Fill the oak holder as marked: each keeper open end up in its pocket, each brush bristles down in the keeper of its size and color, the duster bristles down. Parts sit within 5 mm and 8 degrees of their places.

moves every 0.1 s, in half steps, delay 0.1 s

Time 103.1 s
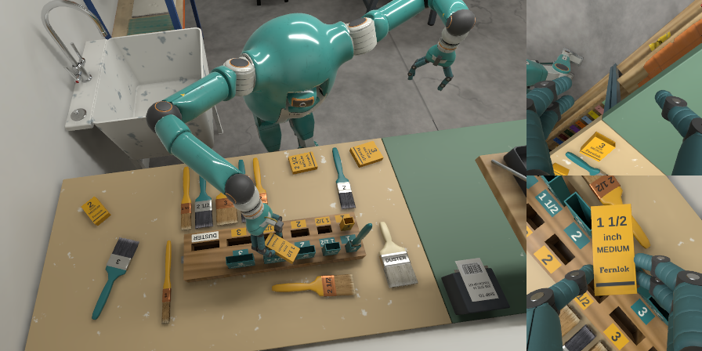C563 R498716311535589471452491413041t500471646i512529647m488529646e424659378 L641710453500600500579500439092t500555645i512446647m488446647e646672525

R539538612508444498500
R533554608508444496500
R527564602508446494500
R521572592508456492500
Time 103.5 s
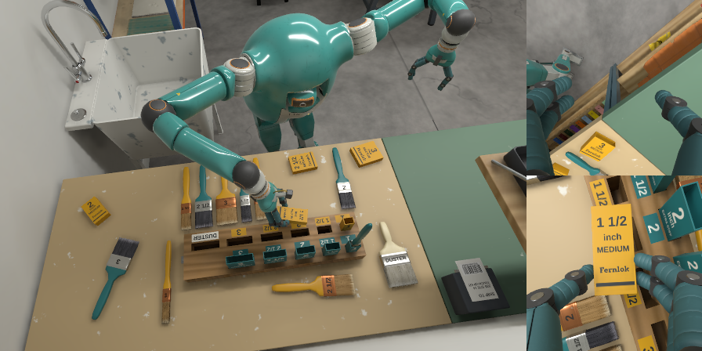C563 R505725335544589492491495401041t500471646i512529647m488529646e419661381 L641710453500600500579500439092t500555646i512446647m488446647e646672525

R514574576508470494500t500505499i500495499m500496500
R506564552506484496500t500504499m500497500
R502554530
R500544512502498500500i500496499e508504492
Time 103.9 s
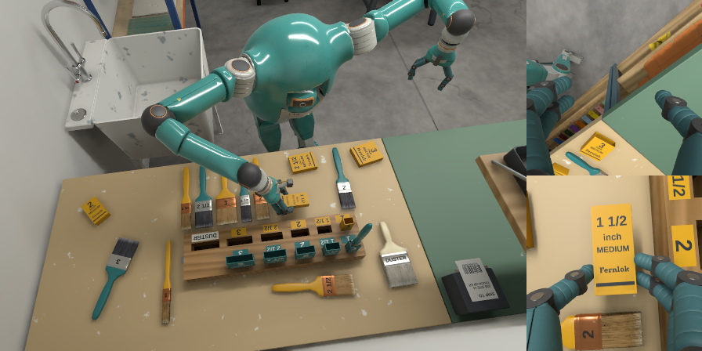C563 R508739350548588504510499401041t500471646i512529647m488529647e417665381 L641710453500600500579500439092t500555646i512446647m488446647e646672525

R500538504
R502528498t500505498i500495499
R500524498t500506498m500496499
R498516500m500495499
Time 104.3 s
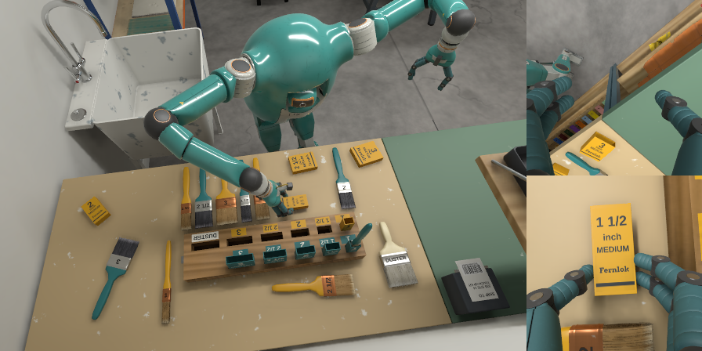C563 R508747351548588505511500401041t500471645i512529647m488529647e419667379 L641710453500600500579500439092t500555645i512446647m488446647e647672525

R500508500t500505499i500496499m500497499
R500504500t500501500i500499500m500499500
Rt500499500i500501500m500501500
R500502500t500498500i500502500m500503500
